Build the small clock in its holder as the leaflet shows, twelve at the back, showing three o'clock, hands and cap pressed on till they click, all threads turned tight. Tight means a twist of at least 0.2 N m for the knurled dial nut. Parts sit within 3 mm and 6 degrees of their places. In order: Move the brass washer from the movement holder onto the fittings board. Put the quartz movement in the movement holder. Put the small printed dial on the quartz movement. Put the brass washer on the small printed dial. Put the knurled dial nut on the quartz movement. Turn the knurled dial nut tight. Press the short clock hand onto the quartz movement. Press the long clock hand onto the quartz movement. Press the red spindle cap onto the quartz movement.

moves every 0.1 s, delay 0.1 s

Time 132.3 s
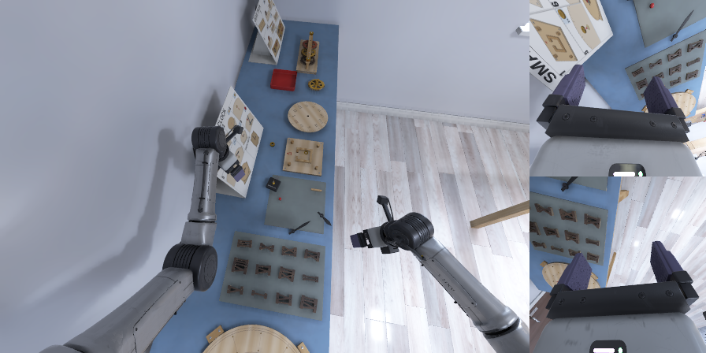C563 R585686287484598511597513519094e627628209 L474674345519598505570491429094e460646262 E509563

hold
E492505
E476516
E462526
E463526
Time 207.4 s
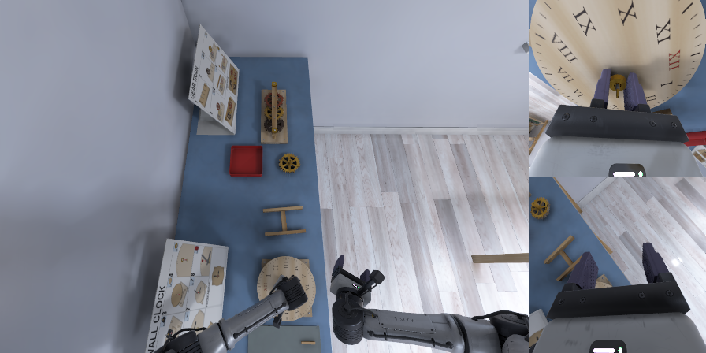C569 R568688250538564566586500450071e627629213 L520734231500600499425501566024e451658200 E500569

L500500501500559500500
L500500500500559500500
L500500500500559500500
L500500500500559500500
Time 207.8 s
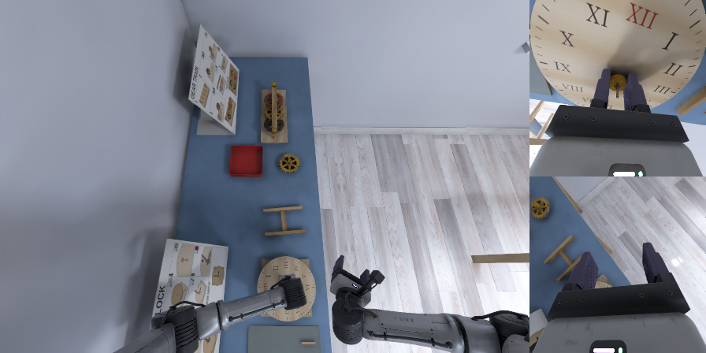C569 R568688250538564566586500450071e627630213 L520734231499600499502501600024e447658215 E500569

L500500500500558500500
L500500500500558500500
L500500499500559500500
L500500499500559500500e505490535
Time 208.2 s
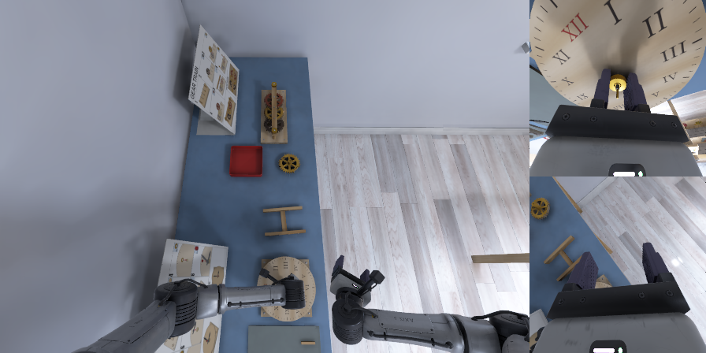C569 R568688250539564566586500450071e626630213 L520734231499600501576501565024e446656229 E500569

L500500499500559500500
L500500499500558500500
L500500499500558500500
L500500499500559500500
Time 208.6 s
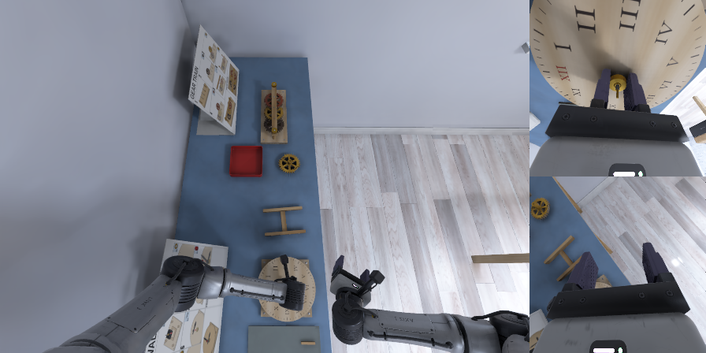C569 R568688250539564566586500450071e626630213 L521734231500600502599501485024e449652242 E500569

L500500499499559500511
L499500499499558500500
L499500499500554500500
L499500499500535500500
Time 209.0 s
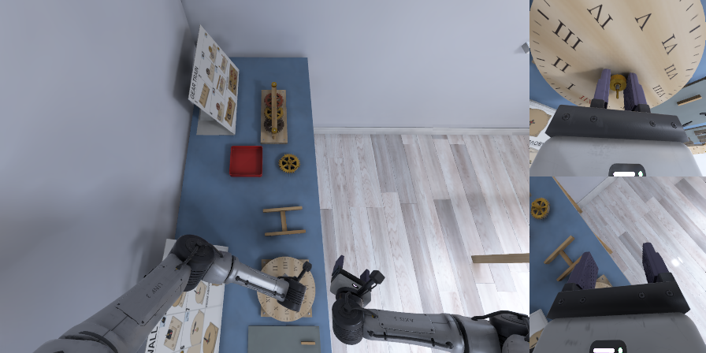C569 R568688250539564566586500450071e626630213 L521735231501600501545500411025e456644256 E500569

L500500500500514500500
hold
hold
hold
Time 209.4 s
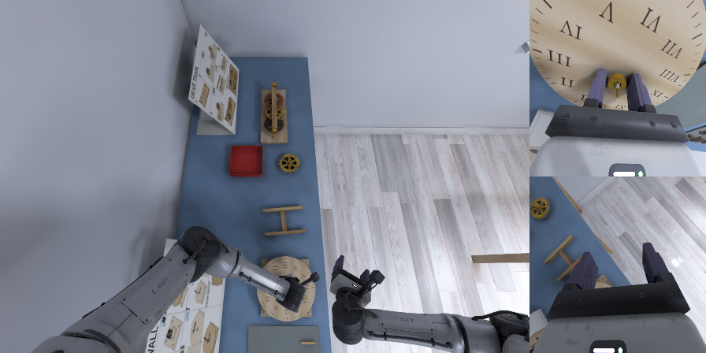C569 R568688250538564566586500450071e627630213 L520735231501600501525500403035e458643257 E500569

hold
L501500500500476500500e485512484
L501500500500452500500
L498501499500442500500
L500500501501441500500
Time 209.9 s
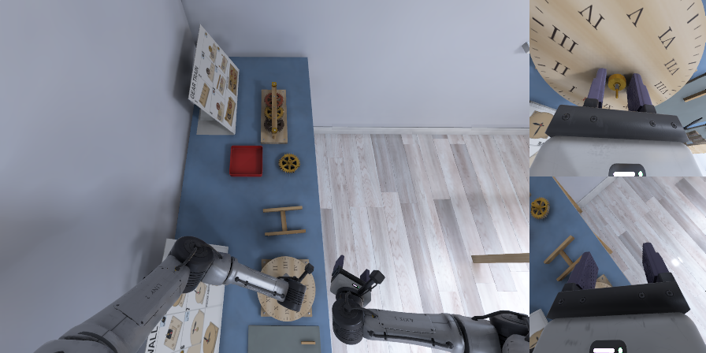C569 R568688249538564566586500450071e627629213 L520734230500600501563500423035e453647252 E500569

L500500501500441500500
L500500499500441500500
L499500500501441500500
L500500500501442500500
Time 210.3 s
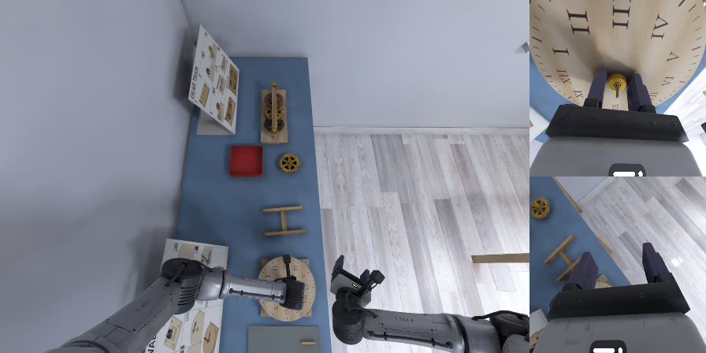C569 R568688250538564566586500450071e627629213 L521734231499600501600501497035e448653240 E500569

L500500499500442500500
L500500499500441500500
L500501500500441500500
L500501500501442500500
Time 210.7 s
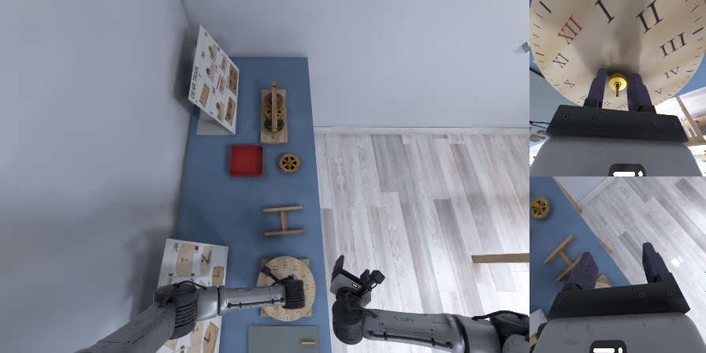C569 R568688250539564566586500450071e627629213 L520734231499600500568501574035e445657226 E500569

L500500500501442500500
L501499499500442500500
L501499500500442500500
L501500500500441500500
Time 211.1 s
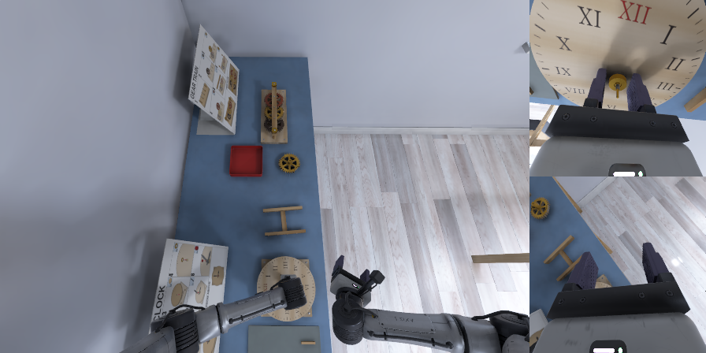C569 R568688250538564566586500450071e627629213 L520734231499600499490501599035e447658211 E500569

L500500499500441500500
L500500499500442501465
L500500500500442501500
L501500501501449500500e515494477
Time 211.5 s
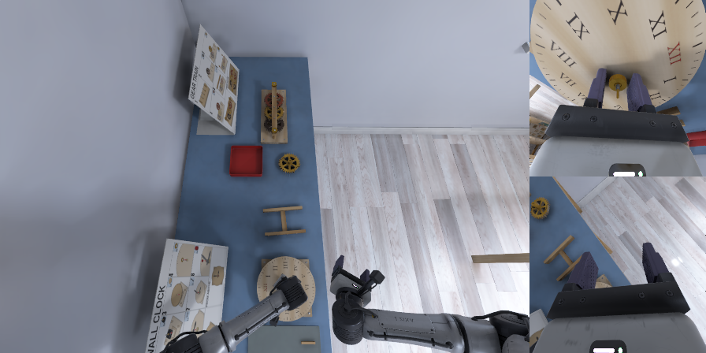C569 R568688250539564566586500450071e627629213 L520734230500600498418501558035e453658197 E500569

L500500500501489500500
L500500500501532500500
L499500501500555500500
L500500501500559500500
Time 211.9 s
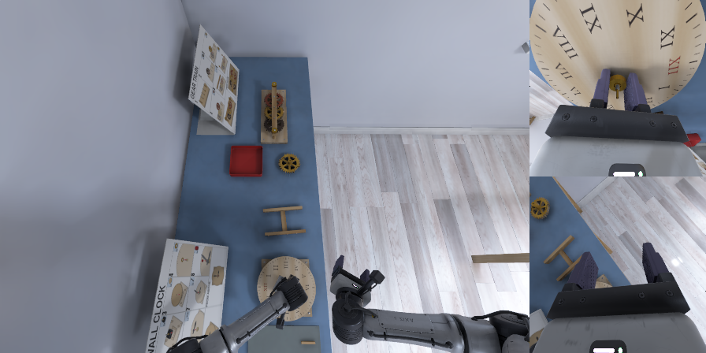C569 R568688250538564566586500450071e626630213 L520735230500600499419500558025e454657195 E500569

L500500500500559500500
L501500500500559500500
L501500500500559500500
L501500500500559500500
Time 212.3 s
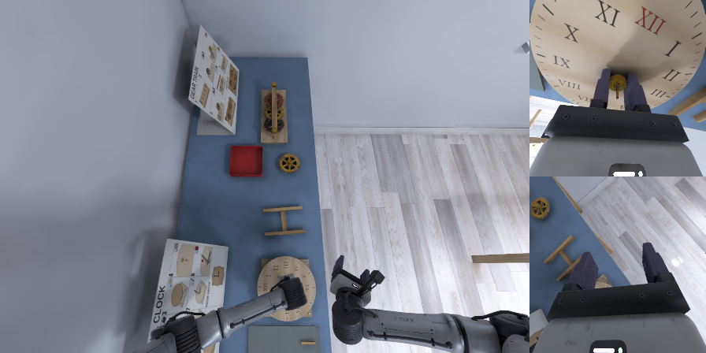C569 R568688250538564566586500450071e627630213 L520735231499600499491500600025e448659207 E500569

L500500500500559500500e493497537
L500500500500559500500
L500500499500558500500
L500500499500558500500
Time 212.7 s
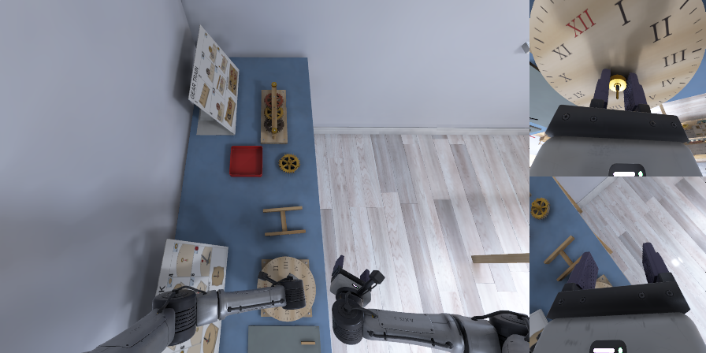C569 R568688250538564566586500450071e626630213 L520735231499600501569500572025e446657222 E500569

L500500499500559500500
L500500499500559500500
L500500499500558500500
L500501499500558500500
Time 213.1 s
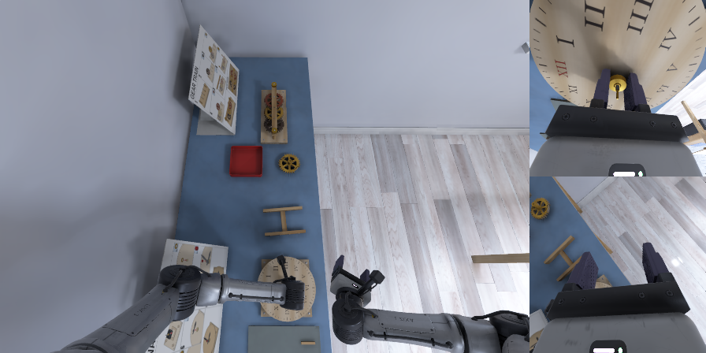C569 R568688250539564566586500450071e626630213 L521735231500600502600500496025e447654236 E500569

L500501499499559500500
L499500499499559500511
L499500499500559500500
L499500499500555500500
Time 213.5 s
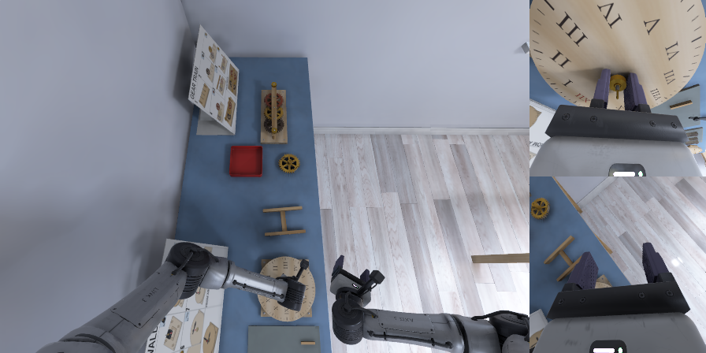C569 R568688250539564566586500450071e626630213 L521735231501600501562500422025e451649248 E500569

L499500499500535500500
hold
L500500500
hold
